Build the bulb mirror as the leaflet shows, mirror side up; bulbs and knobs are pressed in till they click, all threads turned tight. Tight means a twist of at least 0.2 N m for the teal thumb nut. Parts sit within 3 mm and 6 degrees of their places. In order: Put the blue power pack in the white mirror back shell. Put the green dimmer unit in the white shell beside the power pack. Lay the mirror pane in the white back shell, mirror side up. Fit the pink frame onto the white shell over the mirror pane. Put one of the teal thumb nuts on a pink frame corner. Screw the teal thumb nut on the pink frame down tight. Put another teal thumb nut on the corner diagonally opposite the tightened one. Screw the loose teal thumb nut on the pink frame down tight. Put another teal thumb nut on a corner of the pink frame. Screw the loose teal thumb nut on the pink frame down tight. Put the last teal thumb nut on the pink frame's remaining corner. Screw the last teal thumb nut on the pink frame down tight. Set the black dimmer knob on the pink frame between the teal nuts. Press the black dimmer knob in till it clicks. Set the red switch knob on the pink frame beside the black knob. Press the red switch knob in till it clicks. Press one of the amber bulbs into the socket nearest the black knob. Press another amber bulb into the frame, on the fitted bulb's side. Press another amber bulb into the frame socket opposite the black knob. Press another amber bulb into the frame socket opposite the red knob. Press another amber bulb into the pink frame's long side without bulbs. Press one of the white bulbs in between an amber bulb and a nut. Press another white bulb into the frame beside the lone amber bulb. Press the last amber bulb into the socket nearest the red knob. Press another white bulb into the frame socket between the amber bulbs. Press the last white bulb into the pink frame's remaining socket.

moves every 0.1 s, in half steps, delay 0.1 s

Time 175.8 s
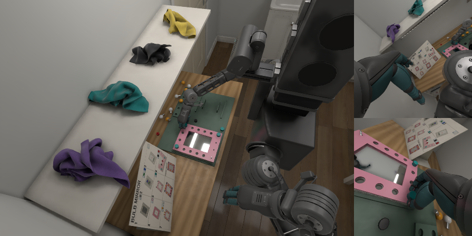C557 R485798428499600501449501414027t515526624i524568625m506568625r490540566e576730483 L538668280500600500593500464096t515512623i521394624m504394625r487393622e583697230

R499498496499388498500e408488452
R495498498499386498500
R496498499502386499500
R499500498502386499500
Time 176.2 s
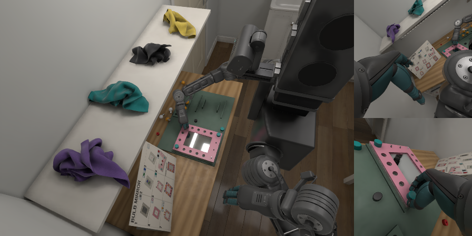C557 R484798428498600501524501403027t515526624i524568625m506568625r490540566e558727475 L538668280500600500593500464096t515512623i521394624m504394625r487393622e583697230

R499498498504386499500
R500498500504386499500e428470430
R500498500504386499500
R498498501504386499500
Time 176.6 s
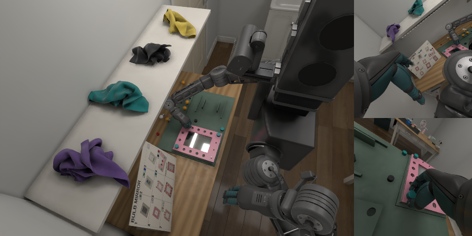C557 R485798428498600500588502452027t515526624i524568625m506568625r490540566e542722460 L538668280500600500593500464096t515512623i521394624m504394625r487393622e583697230

R497498499504410499500
R500498500504454499500
hold
hold
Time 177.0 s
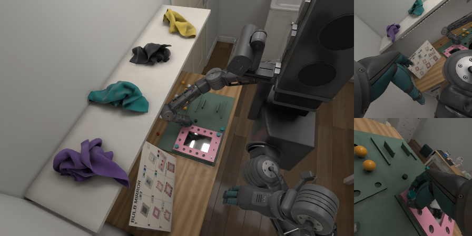C557 R484797428499600500599501511027t515526624i524568625m506568625r490540566e536719453 L538668280500600500593500464096t515512623i521394624m504394625r487393622e583697230

hold
Rt500504500i500495500m500495500
R498500501500506500500
R498500501500518500500i500494500m500495500
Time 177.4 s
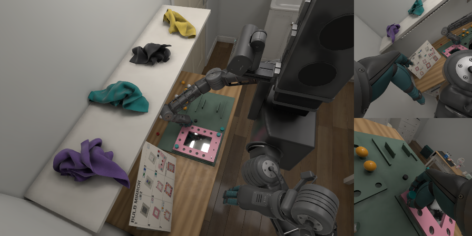C557 R485797428499600501599501511023t515527624i524565626m506566625r490540566e536719453 L538668280500600500593500464096t515512623i521394624m504394625r487393622e583697230

R498500501500536500500t500503501i499499500m500500499
R500500500498568501500t500503500m500500499e515508524
R500502500499596503500t500504500
R500500500498610501500t500503499i499495499m500497499
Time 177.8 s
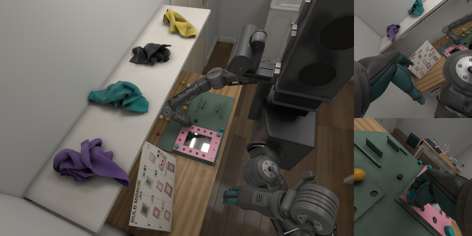C557 R485797428499600501597502474020t515530625i524565626m506566625r490540566e538720455 L538668280500600500593500464096t515512623i521394624m504394625r487393622e583697230

R500500500498614501500t501508498i499492498m500494499r500500498
R500500500498614501500t501513496i499490497m500492498r500500497e573522571
R500500500498612501500t501514496r500500497
R500500500498612501500r500500497
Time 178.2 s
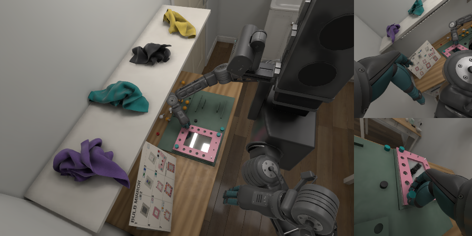C557 R485797428499600502547502412017t515531624i524563626m506564625r490540563e550725468 L538668280500600500593500464096t515512623i521394624m504394625r487393622e583697230

R500500500498612501500r500500497
R500500500498608501500t501509497i498494498m500496498r500500497e587504553
R500500500498602501500t502511496i498493498r500500497
R500500500498596501500t502513496m499495498r500501497e571512525
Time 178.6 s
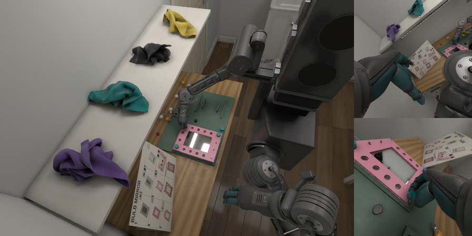C557 R485797428499600502479502402017t514531624i524562625m507564625r490540560e568728481 L538668280500600500593500464096t515512623i521394624m504394625r487393622e583697230

R499500498499590503500t502514496i498492498m499494498e570540500
R499500498499586503500r500501498e566554482
R499500498498586501500r500501499
R497500499498586501500t503514496
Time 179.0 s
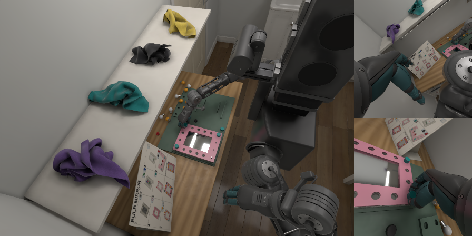C557 R485797428499600501418500442017t514531624i524562626m506564625r490542557e583734482 L538668280500600500593500464096t515512623i521394624m504394625r487393622e583697230

R497500499500592500500r499501499
R497500499500602500500
R497500499500612500500
R497500499500616500500
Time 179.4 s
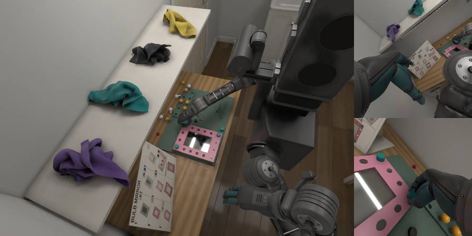C557 R485797428499600500400499507017t514531624i524562626m506563625r489543556e589745473 L538668280500600500593500464096t515512623i521394624m504394625r487393622e583697230

R497500499500616500500
R497500499502614499500
R499500498502594499500
R499498498502550499500
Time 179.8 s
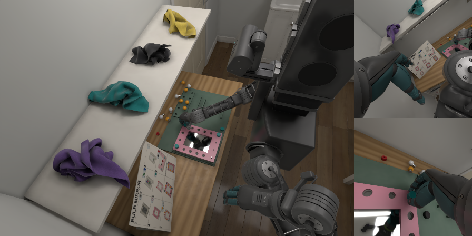C557 R485797428498600500437499578017t514531624i524562626m506563625r489543556e585758450 L538668280500600500593500464096t515512623i521394624m504394625r487393622e583697230

R500500500501516497500
Rt503512497i499493498m500496499
Rt502510497i499494498m501497499
R499500498502498499500t501506499i499497499m500499499
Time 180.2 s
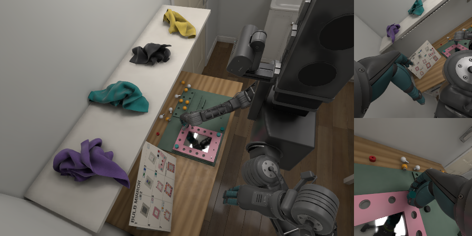C557 R485797428498600500449499586017t514530624i524562626m506563625r489543556e582759443 L538668280500600500593500464096t515512623i521394624m504394625r487393622e583697230

R500500500500496500500t500501500i499500500m500499500
R500500500500490500500t500498500i500502500m499501500
R500500500500476500500t500496500i500504500m500504500
R500500500500452500500
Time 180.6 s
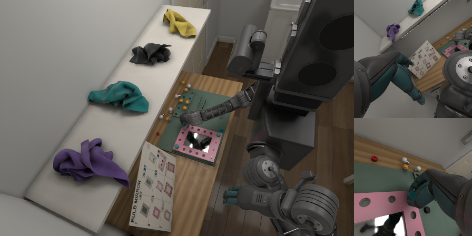C557 R485797428498600501444498583021t514528624i524564626m505565625r489543556e583759444 L538668280500600500593500464096t515512623i521394624m504394625r487393622e583697230

R501500502500420500500e533474584
R503500501502396499500i500502500m501500500r500498504
R503500501502388499500t501500500r501497506
R502500499499388498500r501498508
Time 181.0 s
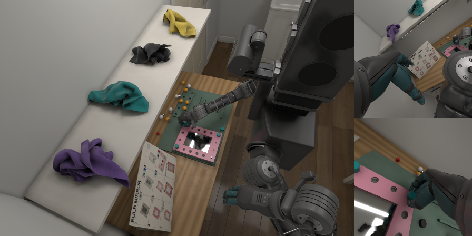C557 R485797428499600502407498536027t514526624i524568626m506568625r489541558e588754459 L538668280500600500593500464096t515512623i521394624m504394625r487393622e583697230

R501498502497392499500e492426594
R499498503498396501500r500500504
R499500503498406501500
R498500501497412499500
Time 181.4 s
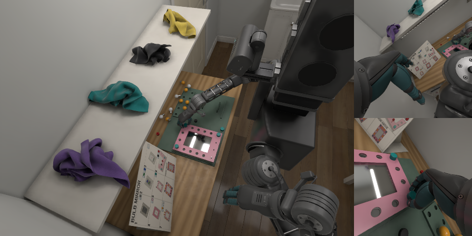C557 R485797428499600502408500461027t515526624i524568626m507567625r490540565e588741478 L538668280500600500593500464096t515512623i521394624m504394625r487393622e583697230

R499500503499414498500e443442531
R497498503500412500500e433442520
R498498505500408500500
R498498501497400499500
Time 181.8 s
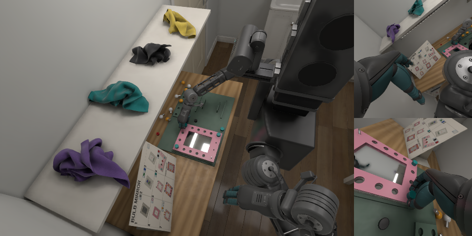C557 R485797429498600502448501414027t515526624i524568626m507567625r490540566e577729484 L538668280500600500593500464096t515512623i521394624m504394625r487393622e583697230

R499500496499390498500
R497498497499386498500
R499498496501386497500e400482436
R499498498501386497500
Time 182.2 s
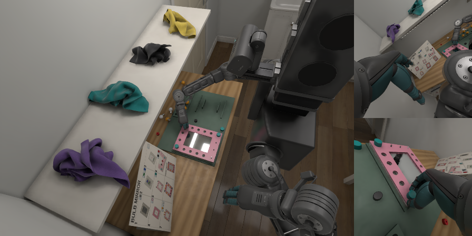C557 R485798429498600501524501403027t515526624i524568626m507567625r490540566e560727476 L538668280500600500593500464096t515512623i521394624m504394625r487393622e583697230

R499498498502386499500
R499500498502386499500
R499500498504386499500e435472432
R500498500506386498500
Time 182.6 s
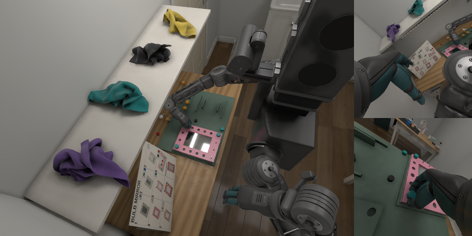C557 R485798428498600499587502452027t515526624i524568626m507567625r490540566e544723462 L538668280500600500593500464096t515512623i521394624m504394625r487393622e583697230

R500498500504392499500
R500500500504430499500
hold
R501498502502496499500
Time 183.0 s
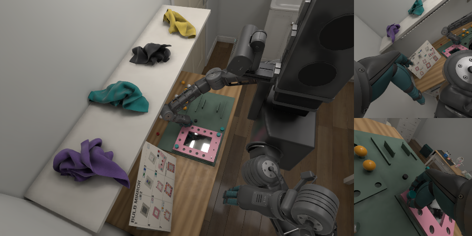C557 R484798428498600500599502511027t515526624i524568626m507567625r490540566e536719454 L538668280500600500593500464096t515512623i521394624m504394625r487393622e583697230

R500498500
hold
Rt500505500i500494500m500495500
R500500500500502500500
R500500500500506500500t500505500i500493500m500495500
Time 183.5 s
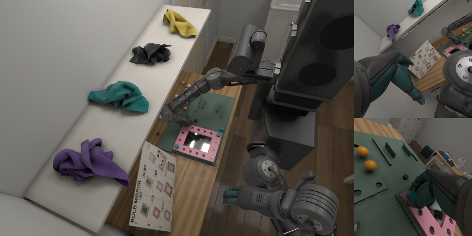C557 R484797428499600501599501511022t515528624i524565626m507565625r490540566e536719454 L538668280500600500593500464096t515512623i521394624m504394625r487393622e583697230

R500500500500518500500t500501499i500498499m500499499
R500500500500536500500t501506498i499496498m500497498r500500499
R500502500498568501500t501512497i499494498m499494498r500500497e514510521
R500500500498596501500t501510498
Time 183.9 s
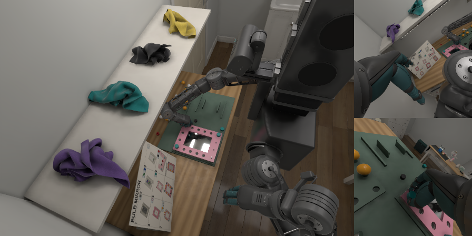C557 R485798428499600501600501492019t515530624i524563625m507565625r490540565e537720454 L538668280500600500593500464096t515512623i521394624m504394625r487393622e583697230

R500500500498610501500r500500497
R500502500498612501500t501508498r500500497e560522565
R500500500498614501500t501509497
R500500500498614501500t501511497i499494498m500494497r500500497
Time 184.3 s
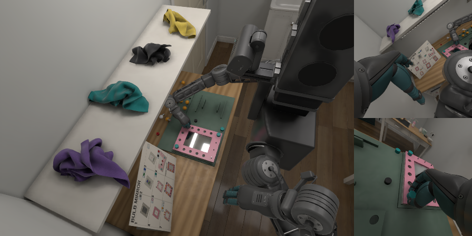C557 R485798428499600501564502423018t515530624i524563626m506564626r490540561e546724465 L538668280500600500593500464096t515512623i521394624m504394625r487393622e583697230

R500500500498614501500t501512496i498493498m500493497r500501497
R500500500498612501500t501513496e591512563
R500500500498606501500r500501498
R498500501498598501500t501512497i499494498m500494498r500501498
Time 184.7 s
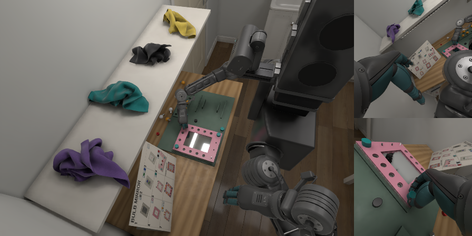C557 R485798428499600501488501401018t515530624i524563625m506564625r490541558e564728479 L538668280500600500593500464096t515512623i521394624m504394625r487393622e583697230

R500500500498592501500t501513497i499493498r500501499e568512524
R499500498499588503500r500502499e569534503
R499500498499586503500t501513496e566550482
R500500500498584501500m499493497
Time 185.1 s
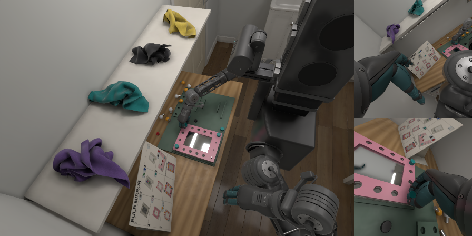C557 R485797428499600501435500424018t515530624i524562625m507564625r490542556e579731484 L538668280500600500593500464096t515512623i521394624m504394625r487393622e583697230

R500502500500584500500
R497500499500588500500
R497500499500600500500
R498500501500610500500
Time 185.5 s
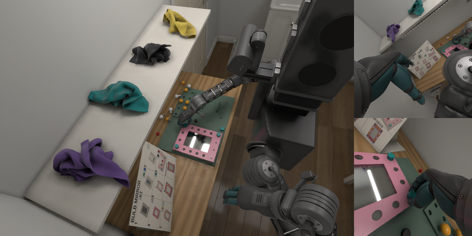C557 R485797428499600500401499484018t514530624i524562625m506564625r490543556e588741478 L538668280500600500593500464096t515512623i521394624m504394625r487393622e583697230

R498500501501614502500
R498500501501614502500
R498500501502614499500
R500500500501602497500
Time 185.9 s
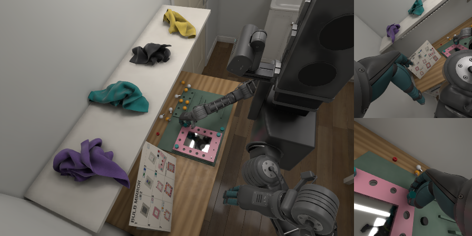C557 R485797428498600500421499561018t514530624i524562625m506564625r490543556e588755458 L538668280500600500593500464096t515512623i521394624m504394625r487393622e583697230

R499500498502560499500
R500500500502520499500t503513496i499495498
Rt503511497m500495498
Rt502509498i499496499
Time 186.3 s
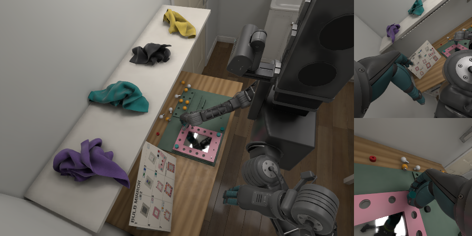C557 R485798428498600500448499586018t515530624i524562625m506564625r490543556e582759444 L538668280500600500593500464096t515512623i521394624m504394625r487393622e583697230

Rt501506499i499497499m500497499
R500500500500498500500t500501500i500499500m500499500
R500500500500492500500t500499500i500501500m500501500
R502500499502478499500t500497500i500504500m500504500
R502500499502458499500i500503500e517490547
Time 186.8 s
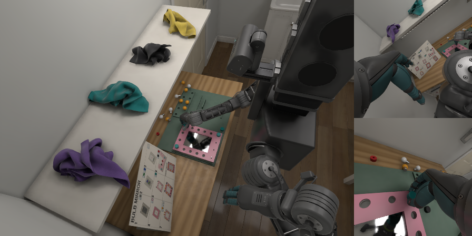C557 R485797428498600501446499584020t515529624i524563626m506564625r490543556e582759444 L538668280500600500593500464096t515512623i521394624m504394625r487393622e583697230

R501500502500426500500m500502500
R499500503500400500500i500502500r500498504
R501500502500388500500r500497506e531448608
R502500499500388500500r500497507
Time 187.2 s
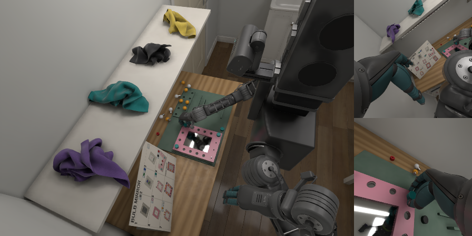C557 R485798428499600501413498549025t515526624i524566626m506567625r490543557e588755458 L538668280500600500593500464096t515512623i521394624m504394625r487393622e583697230

R501498502500392500500r500499506
R500498500497396499500
R499498503497404499500
R499498503498410501500r500500501e457438545
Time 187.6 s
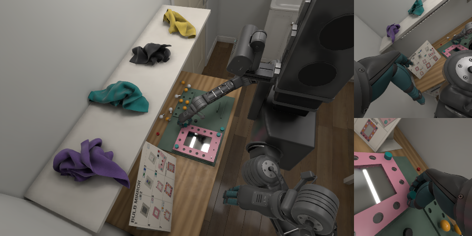C557 R485798428499600502404500473026t515526624i524568625m506567625r490540565e588741477 L538668280500600500593500464096t515512623i521394624m504394625r487393622e583697230

R498500501498412501500r500500501e446440532
R496500501499412498500e433442520
R497498503499410498500
R498498501499402498500
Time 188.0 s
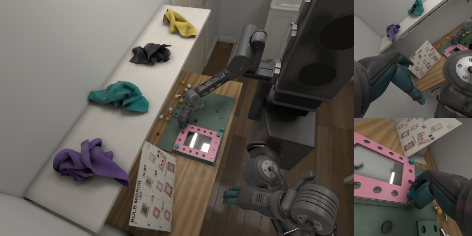C557 R485798428499600502439501421026t515526624i524568625m506567625r490540566e577729484 L538668280500600500593500464096t515512623i521394624m504394625r487393622e583697230

R499498496497392499500
R497498497500388500500
R497498499500386500500e402482440
R499500498501386497500
